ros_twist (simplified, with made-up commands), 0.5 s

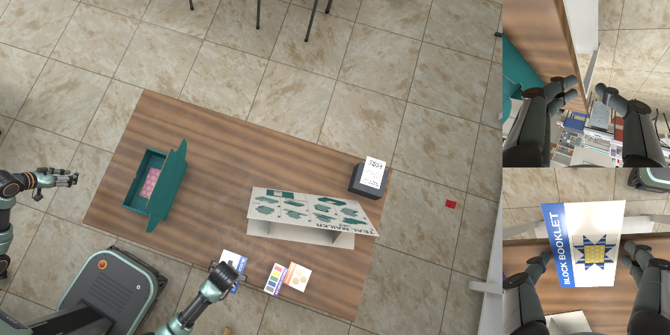R 505 -515 15, 0 0 -100, -19 98 0, 109, tips 0 -64 146, 12 63 146, -12 62 146. L 514 185 101, 47 -17 -86, -3 98 -21, 25, tips 0 22 145, 12 -21 146, -12 -20 146. Base. Camera 616 -557 1327, 21 13 -97, 50 -87 -1

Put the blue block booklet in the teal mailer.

right_twist: {linear: {x: -0.089, y: -0.016, z: 0.000}, angular: {x: 0.00, y: 0.00, z: -0.02}}
right_gripper: {position: 0.103}
right_thumb: {thumb_x: 0.000, thumb_y: 0.011, thumb_z: 0.000}
right_index: {index_x: 0.000, index_y: -0.012, index_z: 0.001}
right_middle: {middle_x: 0.000, middle_y: -0.011, middle_z: 0.000}
left_twist: {linear: {x: -0.001, y: 0.000, z: 0.000}, angular: {x: 0.00, y: 0.00, z: 0.00}}
left_gripper: {position: 0.025}
left_thumb: {thumb_x: 0.000, thumb_y: 0.000, thumb_z: 0.000}
left_index: {index_x: 0.000, index_y: 0.000, index_z: 0.000}
left_middle: {middle_x: 0.000, middle_y: 0.000, middle_z: 0.000}
cmd_vel: {linear: {x: 0.000, y: 0.000}, angular: {z: 0.000}}
